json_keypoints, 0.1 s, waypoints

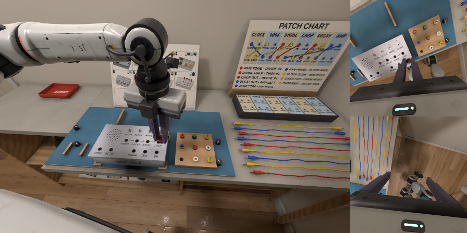R 300 -386 254, 0 0 -100, -94 -33 0, 128. L 367 138 130, 0 -1 -100, -3 -100 1, 16. Base. Camera 148 25 456, 68 21 -70, 30 -95 0
{"right": {"points": [300.2, -386.2, 374.2, 370.0, -361.7, 254.2, 230.2, -410.2, 254.1]}, "left": {"points": [366.9, 139.4, 250.0, 367.0, 120.1, 130.1, 367.9, 156.5, 129.8]}, "base": [0.0, 0.0, 0.000]}

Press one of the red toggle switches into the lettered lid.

{"right": {"points": [301.9, -386.7, 374.1, 371.1, -362.0, 253.8, 231.3, -410.7, 254.4]}, "left": {"points": [367.4, 220.6, 256.0, 367.2, 210.3, 136.0, 367.6, 230.5, 136.0]}, "base": [0.3, 0.0, 0.000]}
